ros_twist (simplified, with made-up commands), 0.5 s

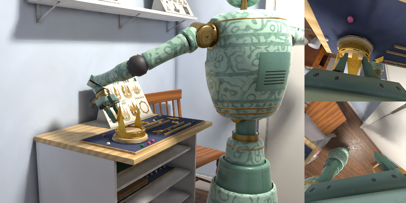R 351 -447 370, 0 0 -100, 0 -100 0, 110. L 247 567 101, -53 -32 -79, 52 -86 0, 43. Base. Camera -1169 1087 438, 88 -44 -17, -44 -90 0

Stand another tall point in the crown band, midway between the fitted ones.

right_twist: {linear: {x: 0.000, y: 0.000, z: 0.000}, angular: {x: 0.00, y: 0.00, z: 0.00}}
right_gripper: {position: 0.110}
left_twist: {linear: {x: 0.003, y: 0.003, z: -0.021}, angular: {x: 0.01, y: -0.01, z: -0.01}}
left_gripper: {position: 0.033}
cmd_vel: {linear: {x: 0.000, y: 0.000}, angular: {z: 0.000}}
